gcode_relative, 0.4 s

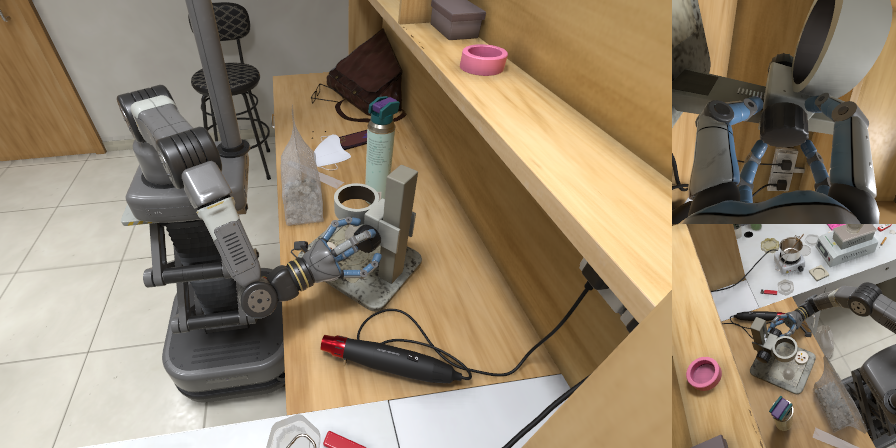R 354 430 150, -36 93 12, 49 8 87, 63, tips 0 -38 123, 38 0 123, 0 38 123, -38 0 123. Camera 860 313 674, -73 9 -68, 14 99 -2

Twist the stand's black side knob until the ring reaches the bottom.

G91 G1 X-0.2 Y0.4 Z0.8 A-24.7 B24.6 C-5.1 S63.9
